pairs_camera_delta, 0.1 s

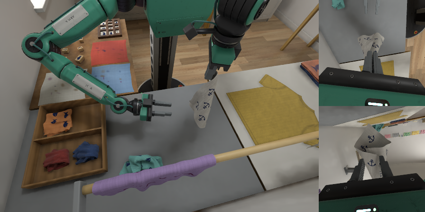R 41 14 649, 99 9 9, 3 -85 53, 37. L 156 -99 469, -3 52 86, 16 -84 51, 2. Base. Camera 719, 3 -52 -85

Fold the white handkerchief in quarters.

R: position x=+0 y=+0 z=+0 | L: position x=+0 y=+0 z=+0 grip=-2 | base forward=+0 left=+0 turn_left=+0.0
